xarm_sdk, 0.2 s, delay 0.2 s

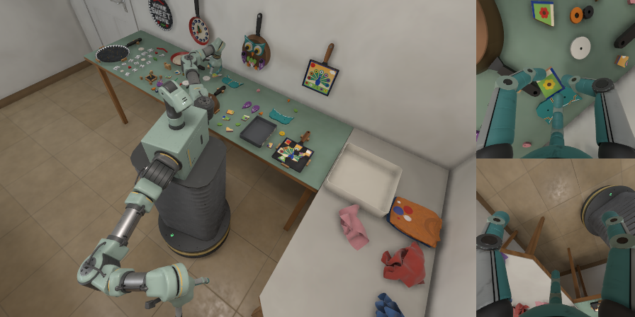R 310 -538 205, 0 0 -100, -31 95 0, 142, tips 0 -82 147, 71 41 147, -71 41 147. L -172 805 124, -24 13 -96, -85 46 27, 34, tips 0 18 143, 26 -10 146, -27 -10 146. Base. Camera 475 -591 1128, -17 58 -80, 94 34 5
right.set_servo_cartesian([310.2, -537.9, 205.2, 179.9, 0.1, -161.8])
right.set_gripper_position(850)
right.move_thumb(0.0, -81.8, 146.7)
right.move_index(70.7, 40.8, 146.7)
right.move_middle(-70.7, 40.8, 146.7)
left.set_servo_cartesian([-171.6, 804.8, 123.8, 164.2, -0.1, -118.3])
left.set_gripper_position(204)
left.move_thumb(0.0, 18.5, 143.1)
left.move_index(26.4, -9.6, 146.1)
left.move_middle(-26.8, -9.6, 146.1)
base.move(0.0, 0.0, 0.0)

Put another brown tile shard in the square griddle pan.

right.move_index(70.7, 40.8, 146.8)
right.move_middle(-70.7, 40.8, 146.8)
left.set_servo_cartesian([-160.8, 797.4, 123.7, 164.5, -0.5, -120.1])
left.set_gripper_position(114)
left.move_thumb(0.0, 17.9, 142.6)
left.move_index(11.2, -6.6, 140.8)
left.move_middle(-11.5, -6.6, 140.7)
base.move(0.1, -0.1, 0.0)
